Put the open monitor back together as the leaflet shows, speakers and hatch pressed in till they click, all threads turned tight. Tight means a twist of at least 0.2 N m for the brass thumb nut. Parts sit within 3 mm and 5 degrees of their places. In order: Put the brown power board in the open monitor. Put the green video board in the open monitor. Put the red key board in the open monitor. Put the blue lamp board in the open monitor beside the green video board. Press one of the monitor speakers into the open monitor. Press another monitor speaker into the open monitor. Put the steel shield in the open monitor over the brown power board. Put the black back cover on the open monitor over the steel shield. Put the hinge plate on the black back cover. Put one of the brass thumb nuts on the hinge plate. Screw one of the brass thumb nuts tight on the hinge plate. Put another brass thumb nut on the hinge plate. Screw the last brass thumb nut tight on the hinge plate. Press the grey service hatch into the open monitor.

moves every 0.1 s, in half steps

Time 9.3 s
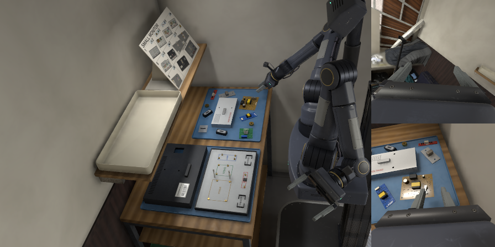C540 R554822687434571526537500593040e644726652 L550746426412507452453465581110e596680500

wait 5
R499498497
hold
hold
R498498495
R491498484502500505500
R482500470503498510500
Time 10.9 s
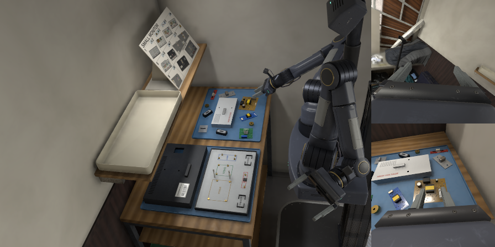C540 R545822675425560528535500594040e658749653 L550746426412507452453465581110e596680500

R489498483
R495498492
hold
hold
hold
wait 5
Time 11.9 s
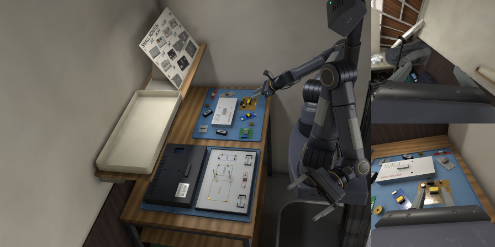C540 R544822673423558528535500594040e659754652 L550746425412507452453465581110e596680500

R490510503
R478520507
R468532511
R463536512
R468536511
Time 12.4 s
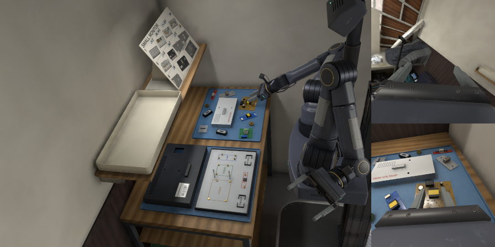C540 R537829675423557528535500594040e654761656 L550746426412507452453465581110e596680500

R476534508
R486528503
R491520501
R496510499
hold
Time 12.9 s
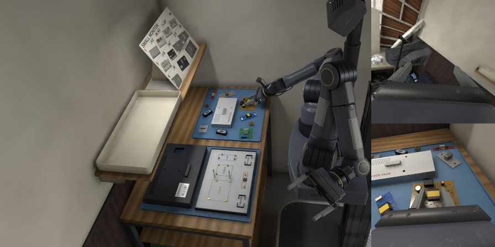C540 R534835677423558528535500594040e651769658 L550746426412507452453465581110e596680500

R501500498
hold
hold
R501498498500500500460
hold
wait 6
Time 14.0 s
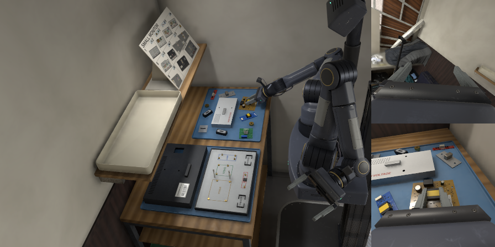C540 R535835677423558528535500594029e651769658 L550746426412507452453465581110e596680500

R498494499
R498488499
R499478497
R501468498
R501466498
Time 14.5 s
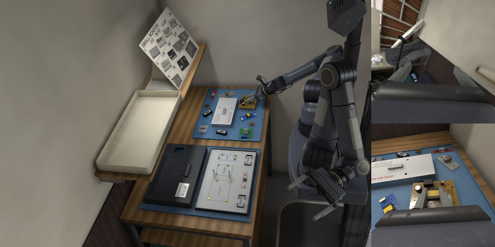C540 R535831677423558528535500594029e651765658 L550746426412507452453465581110e596680500

R501470498501500503500
R499482497
R500490500
hold
hold
hold
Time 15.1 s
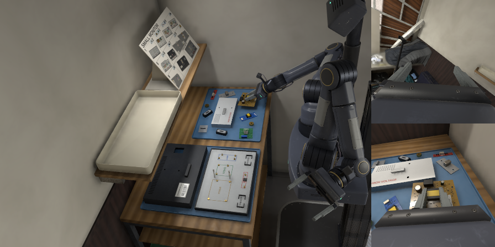C540 R535827677423557528535500594029e651762658 L550746426412507452453465581110e596680500

R494494481499500497500
R489490460498500493500
R479484437496498488500e465466519
R474482420495498485500e450462524
R470478403495498485500e436462527
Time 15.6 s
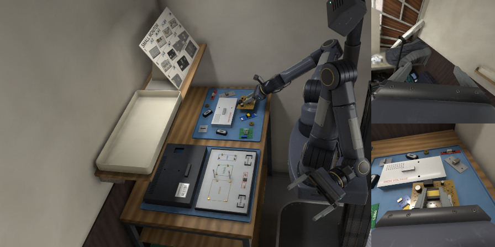C540 R531825665427563526534500594029e644756661 L550746426412507452453465581110e596679500

R468478396494498483500e423470529
R467476394494498483500e410474528
R464476390494498483500 Le496498494
R465476389493498485500
R465476389495498485500
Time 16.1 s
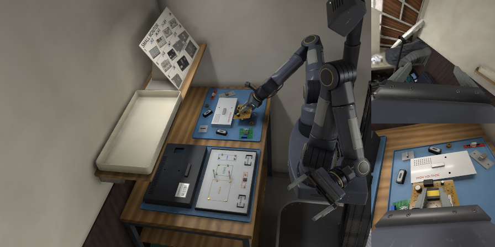C540 R523819639437574522533500594029e620750668 L550746426412507452453465581110e596679499

R467478389495498485500
R464478390496498488500e361498495
R464478390495498490500e361502482
R466480391497498490500e361506471
R465478389496498492500e360504456
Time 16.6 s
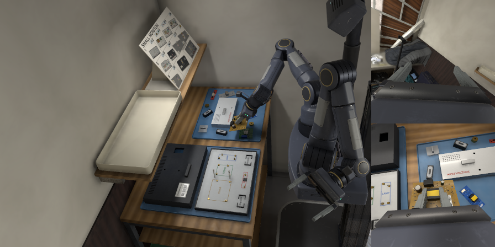C540 R514814610445582518532500595029e585750665 L550746426412507452453465581110e596679499

R464478390498498495500e368502446
R464480390497498497500e376504437
R463482392499498497500e382504426
R462482390500498500500e389502415
R462482390501498503500e399502411
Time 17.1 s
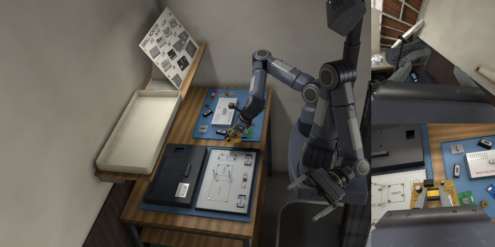C540 R504810583448584517530500595029e553750648 L550746425412507452453465581110e596679499

R464482390500498504500e411500407
R464484390502498507500e419502401
R462486390503498510500
R462488392502498511500
R461490393503496514500
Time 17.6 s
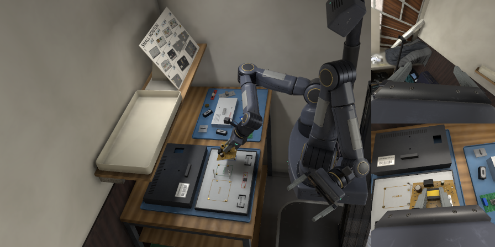C540 R494806554443580518529500596029e533750621 L550746425413507452453465581110e596679499

R463494394504496517500e457508392
R462498392504498518500
R460506395505498521500
R461514398507498522500
R463528401506496524500
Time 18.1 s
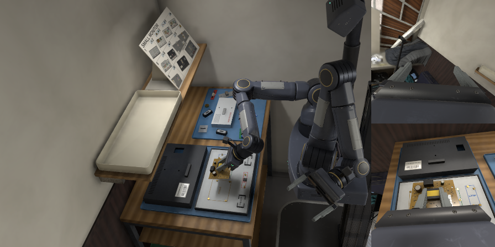C540 R484808527431569520527499596029e525753592 L550747425413507452453465581110e596679499

R469550422504496523500
R478566451503498520500
R491566484503498514500
R500556504 L503498503
R505540515e499530508
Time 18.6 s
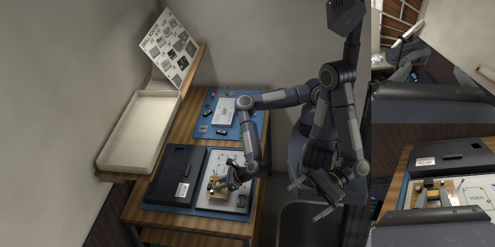C540 R479823516421557521526500597029e524762577 L550747425412507452453465581110e596679499

R505526515
R503512510
R503502503
hold
hold
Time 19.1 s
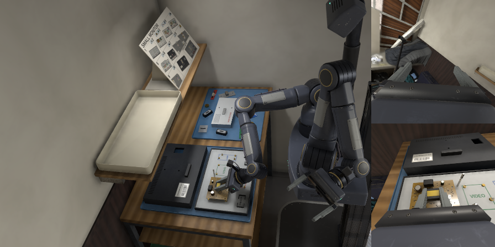C540 R479827517421558521525500597029e524765578 L550747425412507452453465581110e596680500

hold
hold
R503498503
R505498504
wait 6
R501500503
R501504503499502502500
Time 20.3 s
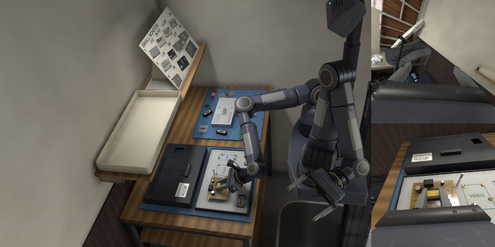C540 R480827518421558521525500597029e524765578 L550747425412507452453465581110e596680500

R501508503
R504508501
R504506501
R502506501
R501506503
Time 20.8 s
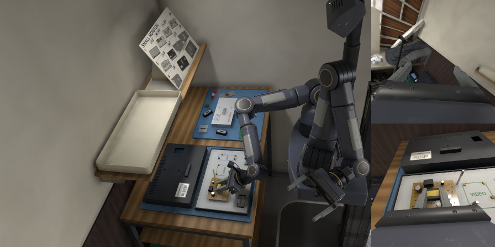C540 R480829518421557521526500596029e524766578 L550747425412507452453465581110e596680500

R502506501
hold
R502500501
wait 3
R502500501500498500511
hold
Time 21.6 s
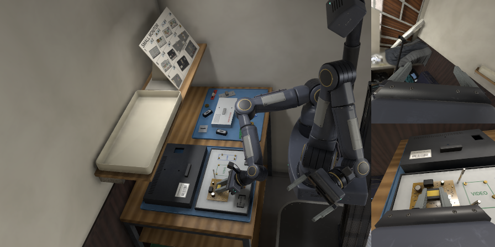C540 R479830518421558521526500596029e524767578 L550747425412507452453465581110e596680500

hold
hold
hold
hold
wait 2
R501478503
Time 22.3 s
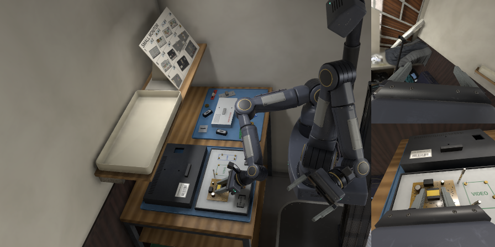C540 R480830518421558521525500597040e524767578 L550747425412507452453465581110e596680500

R504460506
R511446523500490500500
R521446546499478497500
R529452575499466497500
R538464591500458496500
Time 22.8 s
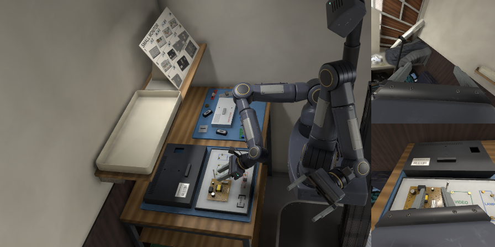C540 R484818529419559506508500600040e524757594 L550747425412507452453465581110e596680500

R544478600501452496500
R547484603501450496500
R547490603500450494500
R548492601500452494500
R547496597501454496500
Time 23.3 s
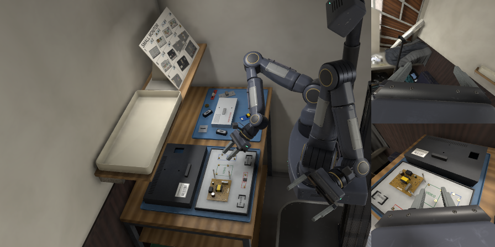C540 R495815555427562473465500594040e544743636 L550746425412507452453465581110e596680500

R547498592501456496500
R542500586502456494500
R542500586504458495500
R542502586503458497500
R545502585501458496500
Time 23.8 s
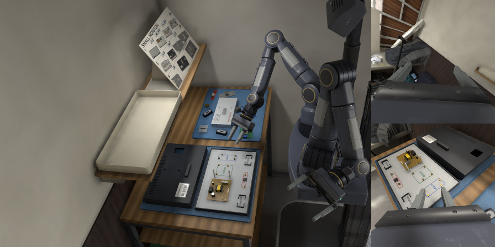C540 R506815578443565450433499574040e574728654 L550746425412507452453465581110e596680500

R545504590501456496500
R548506595503454497500
R550510600503452497500
R552512601503452497500
R551514598503454497500
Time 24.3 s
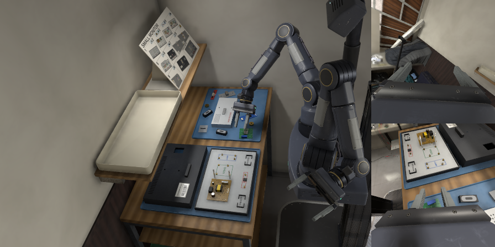C540 R518818604469568434409499542040e589722657 L550746426412507452453465581110e596680500

R547516590505456498500
R538518574505462498500e501522513
R527516553503472497500
R517514530501484498500
R508512514500492500500
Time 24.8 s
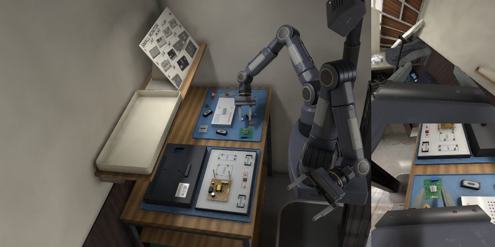C540 R526822620487570430402500517040e590726660 L550746426412507452453465581110e596679499

R503508503
hold
hold
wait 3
R500498496
hold
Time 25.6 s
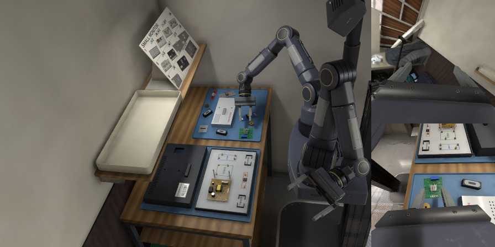C540 R526823620488570430401500517040e590728660 L550746426412507452453465581110e596679500

R499498497
hold
hold
R500510489
R498520478
R495530468
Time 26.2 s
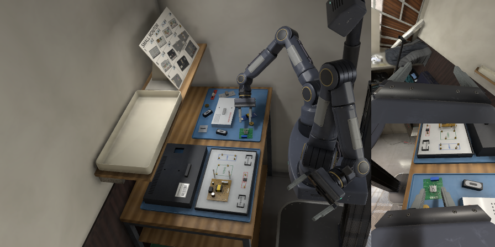C540 R526825618488570430401500517040e589729660 L550746426412507452453465581110e596679499

R494536464
R497536469
R498534476
R499526485
R499520491
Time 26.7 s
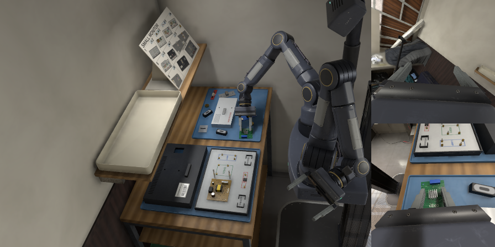C540 R525834611488570430401500517040e584735661 L550746426412507452453465581110e596679500

R500512496
hold
hold
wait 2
R501498498500500500460
hold
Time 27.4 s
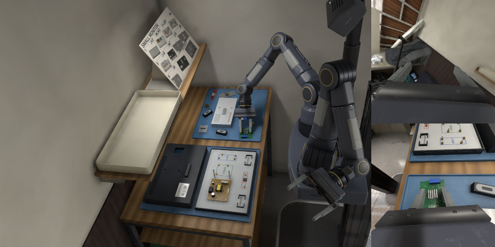C540 R524835611488570430401500517040e583736662 L550746426412507452453465581110e596679499

hold
hold
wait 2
R503498499
R503492499
R501482498
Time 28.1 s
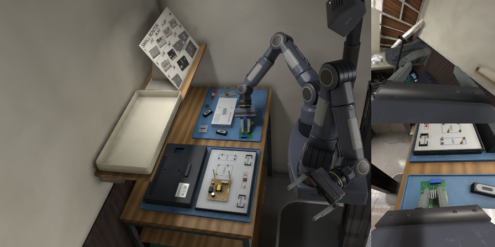C540 R524835611488570430401500517021e583736661 L550746426412507452453465581110e596679499

R501472498
R501468498
R501470498
R501476498
hold
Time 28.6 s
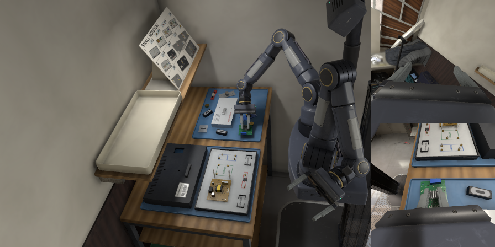C540 R524828611488570430401500517021e585730660 L550746426412507452453465581110e596679499

hold
hold
hold
R503498499
R496498492502504501500
R491496479500514500500e504498500
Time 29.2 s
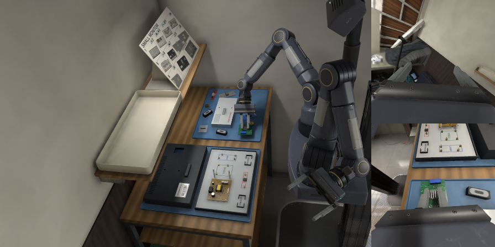C540 R524828610487571430402500518021e585730660 L550746426412507452453465581110e596679500

R480494463500526500500e504496500
R469494446500538500500
R461492434500546500500
R456492428500552500500
R455492426500556500500
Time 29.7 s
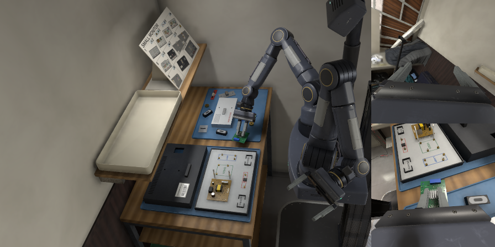C540 R514826595462571440416500554021e583728658 L550746426412507452453465581110e596679499

R457492426500556500500
R461492434501552503500
R463494435500552500500
R464494437500550500500
R463496439502548501500e413536463
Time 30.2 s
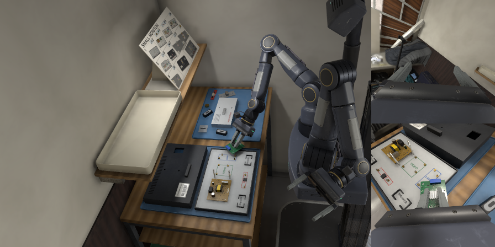C540 R505825578440571463448500586021e569733654 L550746426412507452453465581110e596679499

R463496439502550501500e402540448
R463494435499552502500e393544432
R463494433499554502500e390548416
R460496430502556501500
R464500431502556501500
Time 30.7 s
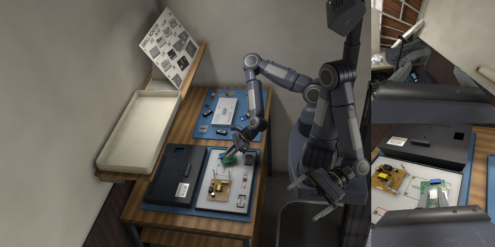C540 R495825562430571491488501599021e542744635 L550746425413507452453465581110e596679499

R468500437502552501500
R474502445502544501500
R480502456500534500500
R489504472499522502500
R495506485499512502500
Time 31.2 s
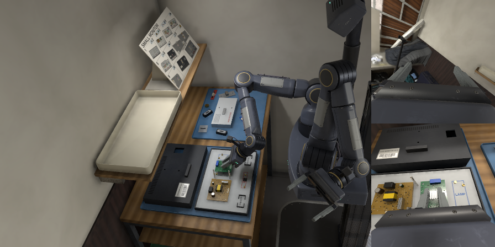C540 R489826548431571517524500597021e528752611 L550747425413507452453465581110e596679499

R498504493
hold
hold
R502500501
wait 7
R503498503
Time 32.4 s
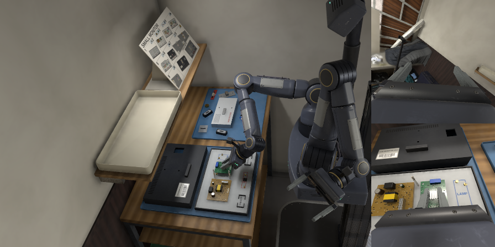C540 R489827548431571518525500597021e528753609 L550747425412507452453465581110e596679499

hold
hold
hold
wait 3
R503502499500502500500
R503506499
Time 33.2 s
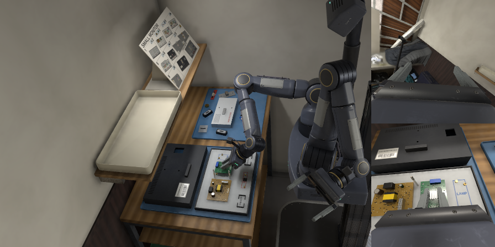C540 R489827548432571518526500597021e528753609 L550746425412507452453465581110e596679499

R503508499
R502508501
R502506501
R502506501
R502508501
